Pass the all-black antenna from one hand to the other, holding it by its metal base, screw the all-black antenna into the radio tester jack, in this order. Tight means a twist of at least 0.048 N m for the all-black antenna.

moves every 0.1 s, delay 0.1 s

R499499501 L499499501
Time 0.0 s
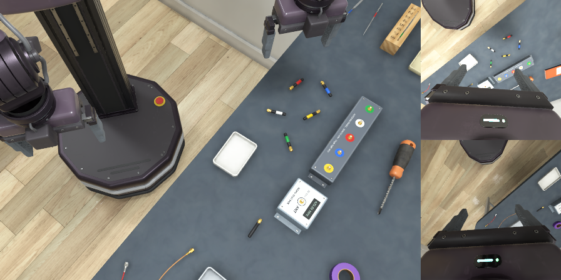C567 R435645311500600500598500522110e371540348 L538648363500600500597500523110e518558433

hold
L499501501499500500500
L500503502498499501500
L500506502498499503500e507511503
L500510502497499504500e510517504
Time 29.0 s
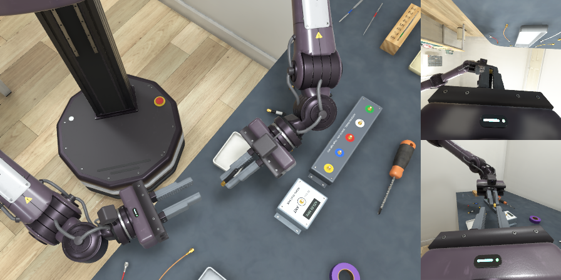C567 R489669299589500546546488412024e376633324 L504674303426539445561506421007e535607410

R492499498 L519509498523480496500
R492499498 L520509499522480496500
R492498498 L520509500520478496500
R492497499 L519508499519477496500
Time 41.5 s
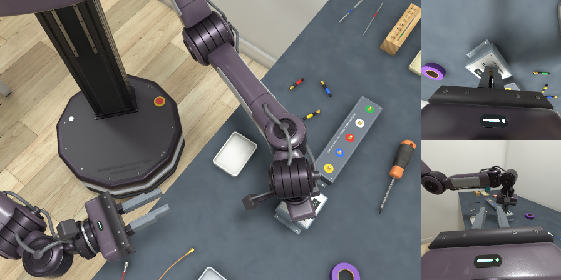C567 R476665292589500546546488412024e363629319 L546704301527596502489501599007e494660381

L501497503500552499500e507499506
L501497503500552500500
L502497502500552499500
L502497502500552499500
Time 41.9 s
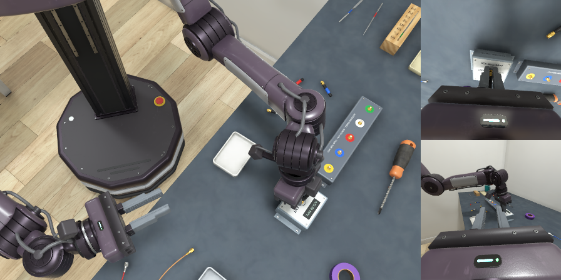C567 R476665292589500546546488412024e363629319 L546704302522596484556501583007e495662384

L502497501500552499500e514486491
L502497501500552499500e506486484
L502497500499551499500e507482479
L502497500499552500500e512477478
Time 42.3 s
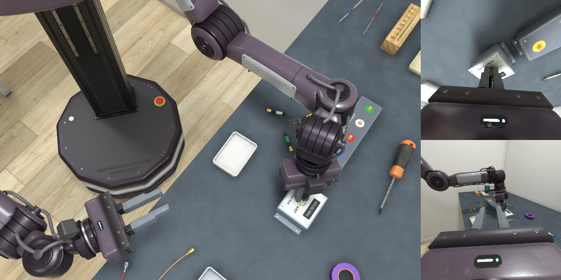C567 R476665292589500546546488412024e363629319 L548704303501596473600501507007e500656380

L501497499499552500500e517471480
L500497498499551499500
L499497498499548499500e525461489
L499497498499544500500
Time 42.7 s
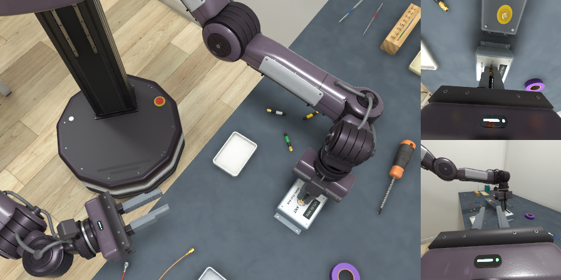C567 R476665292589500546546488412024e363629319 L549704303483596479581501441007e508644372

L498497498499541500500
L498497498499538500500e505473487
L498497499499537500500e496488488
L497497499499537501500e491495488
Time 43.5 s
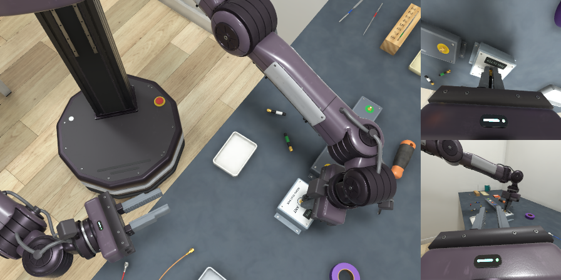C567 R476666292589500546546488412024e363630319 L550704301475596511463501407007e510626362

L497497501499519500500
hold
hold
hold
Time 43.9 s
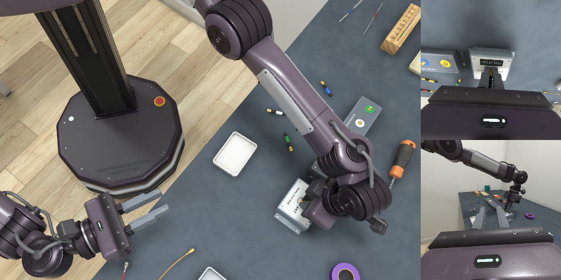C567 R476665292589500546546488412024e363629319 L549704300479596518437500422007e508624359

L496497503500500500500
hold
hold
hold
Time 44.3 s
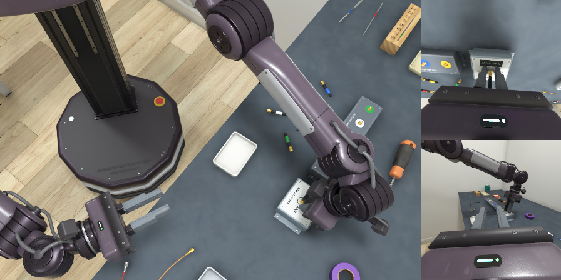C567 R476666292589500546546488412024e363629319 L550704300479596517437500422017e508624359

hold
hold
L496498504500485500500e502505504
L497498505500470500500e505512510
L497498506500464500500
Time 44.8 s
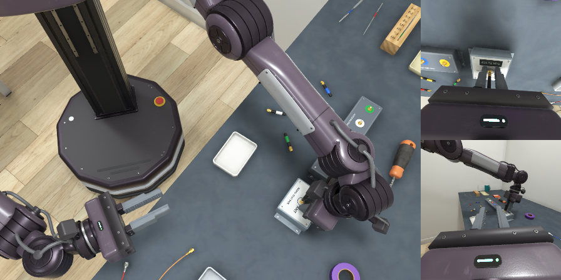C567 R476666292589500546546488412024e363629319 L550704300477596515445500417017e508625359

L496498506500462500500
L496498505500458500500
L495498504500451500500
L495498505500446501500
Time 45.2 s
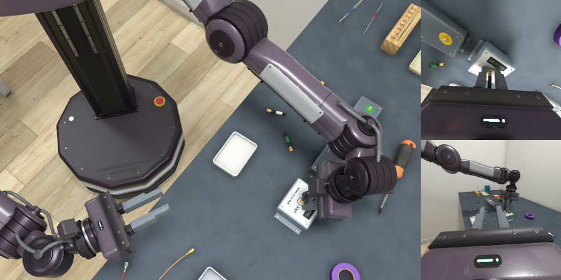C567 R476665293589500546546488412024e363629319 L550704301473596503492500400017e506638365

L495499505500445501500
L495499503500444500500
L495499502500444500500
L495498502500444500500
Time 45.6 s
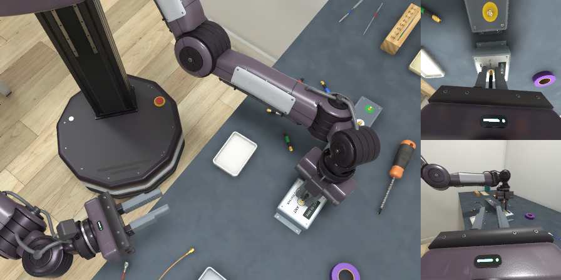C567 R476665292589500546546488412024e363629319 L549704303482596479575500434017e489656369

L496498501500445500500
L496499501500445500500
L496499501500444500500
L496499500500444500500
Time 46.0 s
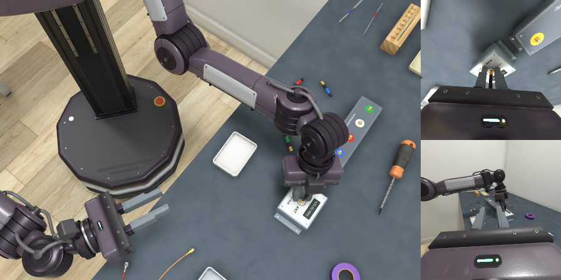C567 R476665292589500546546488412024e363630319 L548704303501596473600500503017e479666379

L496499499500445500500
L496500499500445500500
L497500499500444500500e524485489
L498498498500444500500
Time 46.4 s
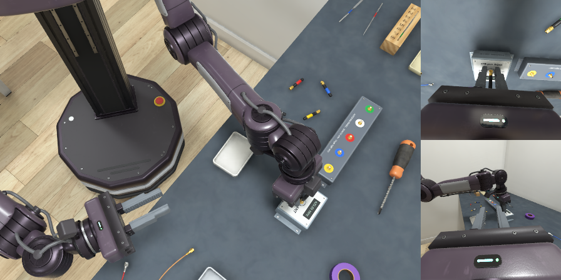C567 R476665292589500546546488412024e363630319 L546704303523596485554500584017e485667386

L499498498500445500500
L499498499500444500500
L500498499500444500500
L501497499500445500500
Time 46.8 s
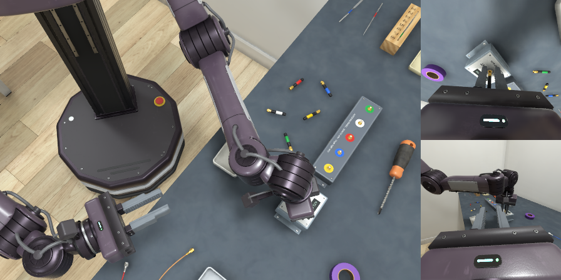C567 R476666292589500546546488412024e363629319 L546704301526596508471500596017e493657374

L500497499500445500500
L499498499500447500500e496451458
L499498501500453500500
L499499502500458500500
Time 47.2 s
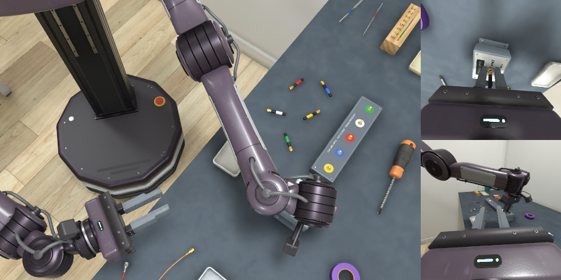C567 R476666292589500546546488412024e363629319 L547704300511596525409500542017e493638356

L499499503500460499500e512475494
L498498504500459500500e514492505
L499498505500457500500e516496508
L500498504500460499500e514496508
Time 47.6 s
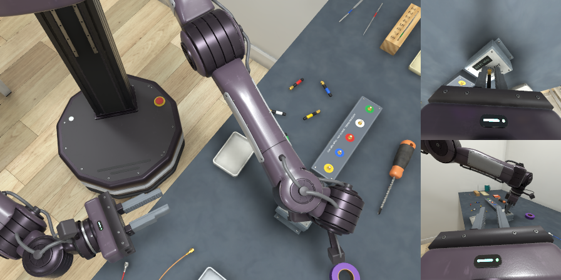C567 R476666292589500546546488412024e363629319 L547704300494596527402500480017e497627352

L499498504500465499483e510501508
L498498505499477500500e505503505
L498498505499491500500e502501502
Le501499500
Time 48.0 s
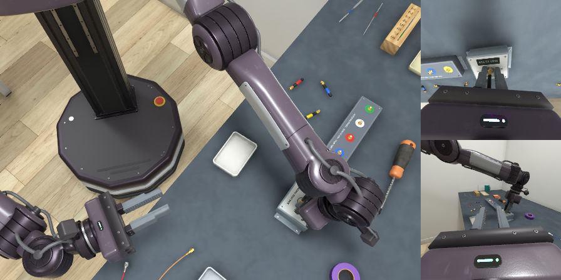C567 R476665292589500546546488412024e363629319 L549704300482596521424500435017e502627355

hold
hold
hold
hold
L495497503500513500500e498493495
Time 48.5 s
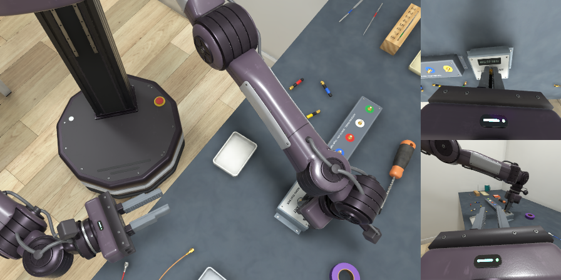C567 R476665292589500546546488412024e363629319 L549704300482596521425500434007e502628356

L495497502500528500500e494489492
L494497502500538500500e489497492
L494497502499544500500e485513496
L494497503499548500500e485530505
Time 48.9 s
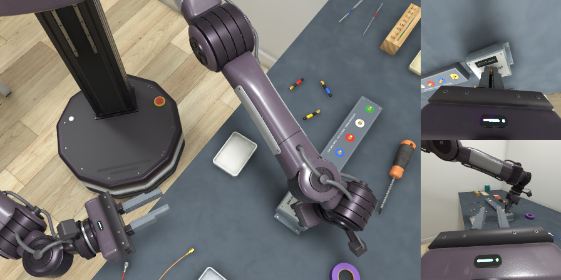C567 R476665292589500546546488412024e363629319 L548704300491596527406500465007e499626353

L494497503499549500500e490541517
L494497504500550501500e496543527
L493497504500552501500e500539532
L493497505500553501500
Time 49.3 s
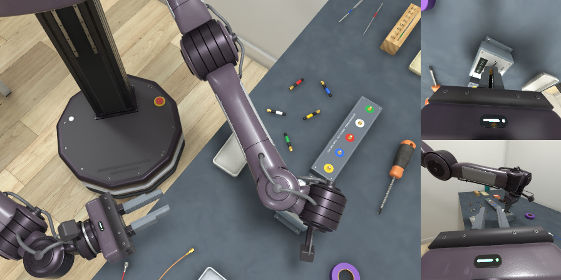C567 R476666292589500546546488412024e363629319 L548704300509596526404501529007e495644361

L493497505501552501500
L494498505501552501500
L494498505501552501500
L494498506501552500500
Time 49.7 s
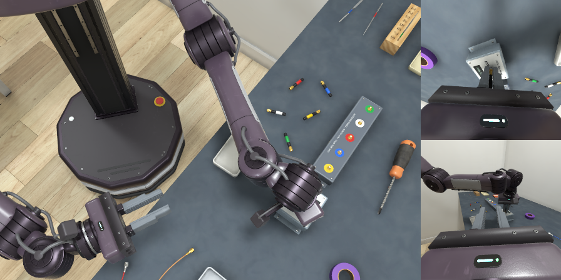C567 R476666292589500546546488412024e363629319 L547704301525596512454501589007e494658377

L495497506501552500500
L495497506501552501500
L496497506501552500500
L496497506501553500500
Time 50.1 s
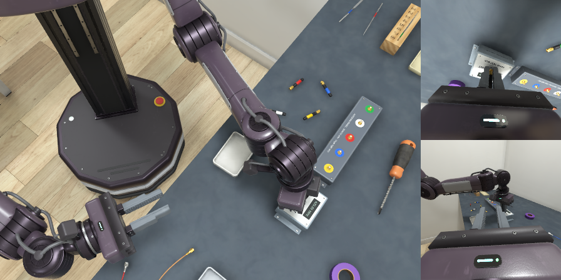C567 R476666292589500546546488412024e363629319 L547704302525596487541501591007e487667387

L497497506502553500500
L497497505502553499500
L498497505501553500500
L498497504501553500500
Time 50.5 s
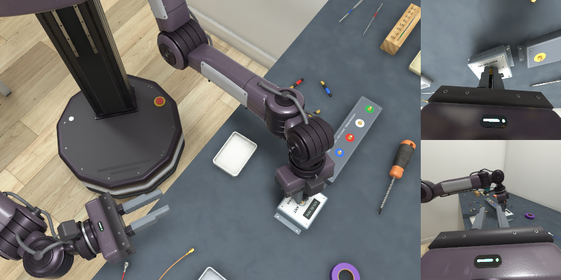C567 R476666292589500546546488412024e363629319 L547704303509596473594500533007e480667382

L498498504501553499500
L498498503501553500500
L498498503501553500500
L498498502500553500500
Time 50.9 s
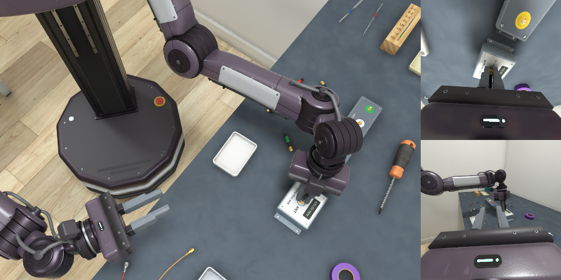C567 R476666292589500546546488412024e363629319 L548704303488596475590500456007e487658371

L498497501500554500500
L497497500500554500500
L496497500500553500500
L496497501499549500500e524455489
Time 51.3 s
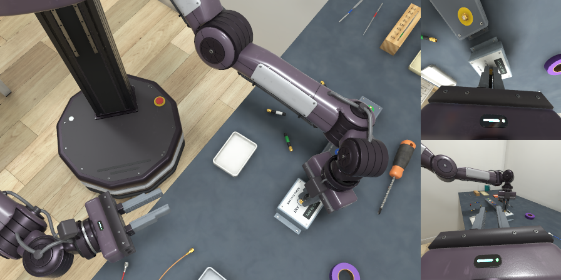C567 R476666292589500546546488412024e363629319 L549704302475596490539500408007e504642367

L496497501499545501500e510465487
L496498502500542501500e499479486
L496497502500537501500e492492488
L496497502500529501510e490498491
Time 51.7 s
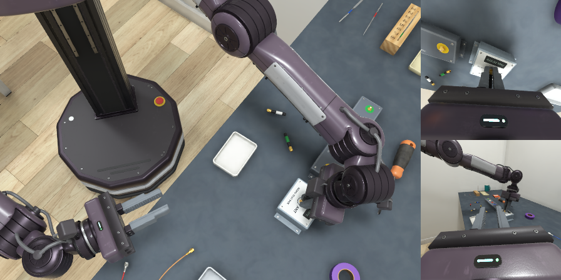C567 R476666292589500546546488412024e363629319 L549704301474596509468500405007e509628362

L496497503499515500500e496498495
L496497503499504500500e499498498
hold
hold
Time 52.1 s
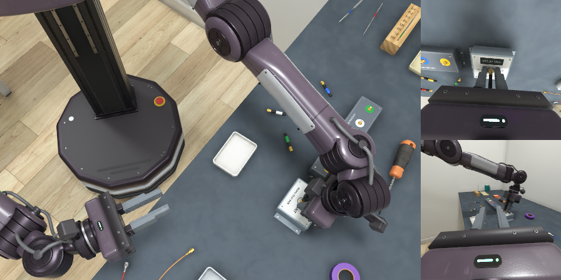C567 R476665292589500546546488412024e363629319 L549704301479596517438501421017e507628360

hold
hold
L497498504500486500500e496513504
L497498504500470500500
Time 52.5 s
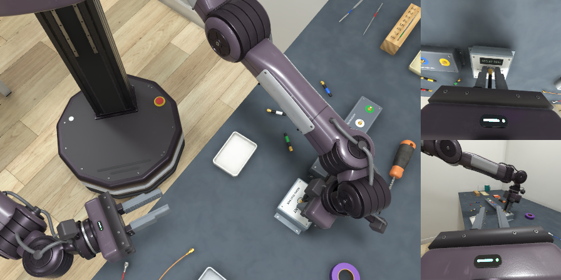C567 R476666292589500546546488412024e363629319 L549704300478596517438500421017e507628360

L497499505500458500500
L497498505500449500500
L496498506500445500500
L496499505500444500500
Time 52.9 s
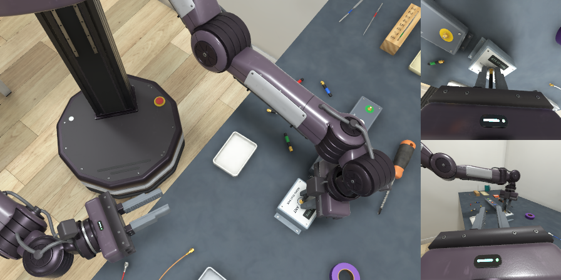C567 R476666292589500546546488412024e363629319 L549704302472596499506500400017e500644365

L497499503500445500500
L497499503500445500500
L497499503501444500500
L497499502501445500500
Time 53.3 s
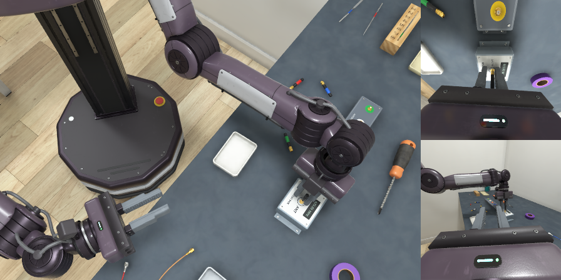C567 R476665292589500546546488412024e363629319 L548704303481596479573500431017e486658370

L496499501500445500500
L496499501500445500500e490510511
L496499500501445500500e499505508
L496499500501445500500e506501506
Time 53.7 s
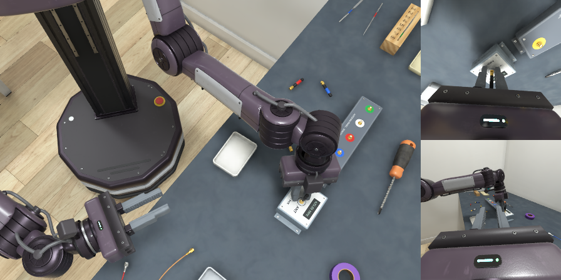C567 R476665292589500546546488412024e363630319 L547704304502596472600500510017e478665376

L497499500501444500500e512496499
L497499499500444500500
L498499498500445500500
L498499498500445500500e520477478
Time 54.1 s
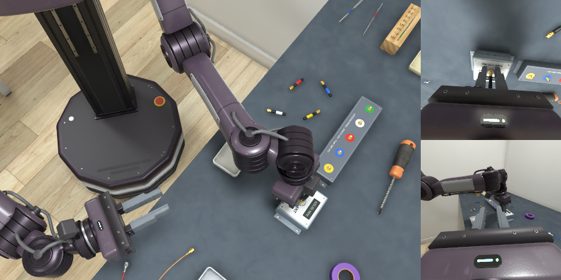C567 R476665292589500546546488412024e363630319 L546704303522596484558500582017e482664377

L498498498500444500500e520474477
L499498499500444500500e513468469
L500497499500444500500
L500497499500445500500
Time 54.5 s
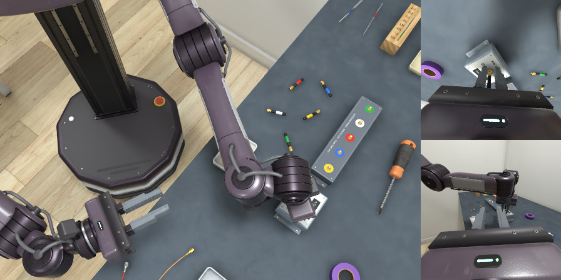C567 R476665292589500546546488412024e363629319 L546704301526596510466500594017e490653367

L498498500500451500500
L498498501500457500500e503459476
L499499501499459500500e509469488
L500499502499460500500e512480497
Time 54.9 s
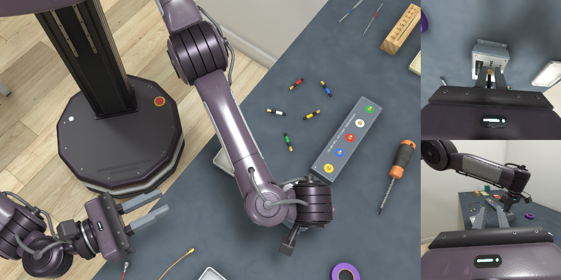C567 R476666292589500546546488412024e363629319 L547704300513596525411500546017e490633351

L499498502500461500500e513491503
L500498503500461500500e514496506
L500498503499459500500e515497508
L500498504499458499500e516496507
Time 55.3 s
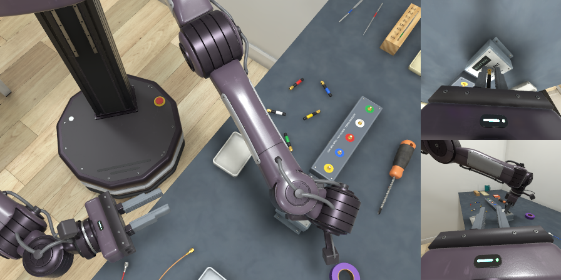C567 R476666292589500546546488412024e363629319 L547704300496596528401500488017e496627351

L500498505500460499500e514496507
L500498504500464500483e511500509
L499498504499477500500e506503506
Le502501502
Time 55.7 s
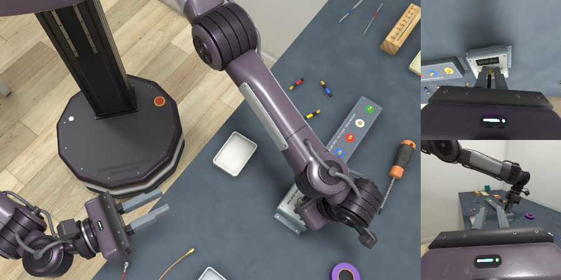C567 R476666292589500546546488412024e363629319 L549704300482596522423500437017e501627355

hold
hold
hold
L495497503500513500500e498493495
L494497503500527500500e494490491
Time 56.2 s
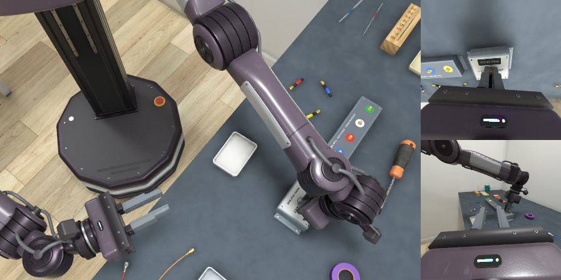C567 R476665292589500546546488412024e363629319 L549704300482596521425500434007e502628356

L494497503500538500500e489497491
L494497503500544500500e485513496
L494497503500548500500e485531506
L494497504499550500500
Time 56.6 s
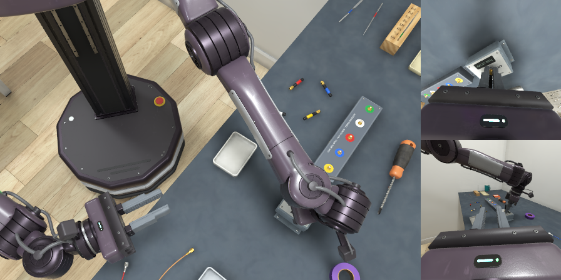C567 R476666292589500546546488412024e363629319 L548704300493596527404500474007e497629353

L493497504499551501500
L493497504500551501500
L494497505501552501500
L494498505501552501500
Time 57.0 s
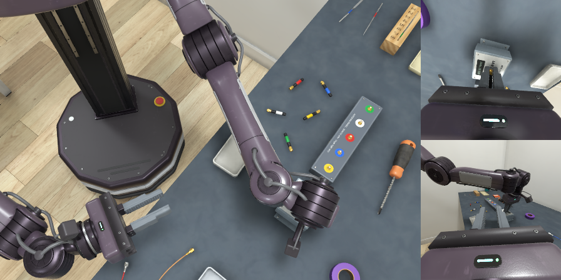C567 R476666292589500546546488412024e363629318 L547704300516596522417501556007e495648365

L494498506501552501500
L494498506501552500500
L495498506501552500500
L495497506501553501500
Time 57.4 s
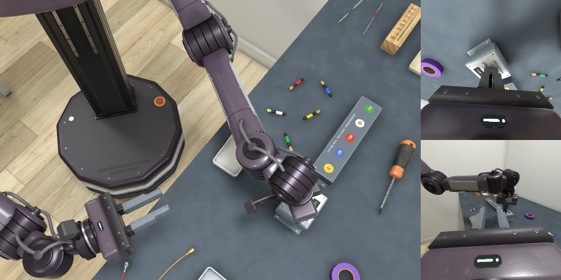C567 R476666292589500546546488412024e362629318 L546704301528596504483501598007e493661380

L496497506501553500500
L496497506502552500500
L497497505502552500500
L497497505501553500500
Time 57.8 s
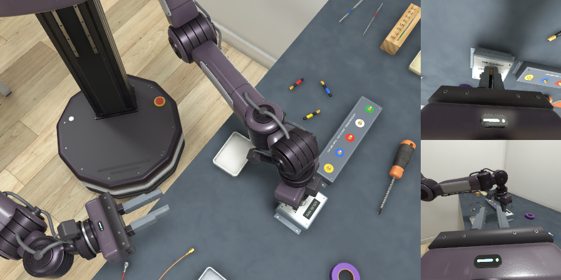C567 R476666292589500546546488412024e363629319 L547704302524596485551501586007e484668387

L498497505501553499500
L498497505501553499500
L498497504501553500500
L498498503501553500500
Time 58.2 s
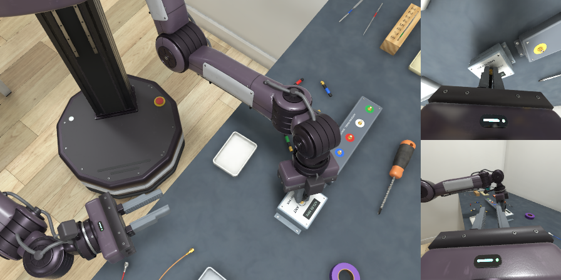C567 R476666292589500546546488412024e363629319 L548704303507596472597500524007e480666379

L498498503501553499500
L498498502500553499500
L498498502500554500500e543465488
L498497501501554500500
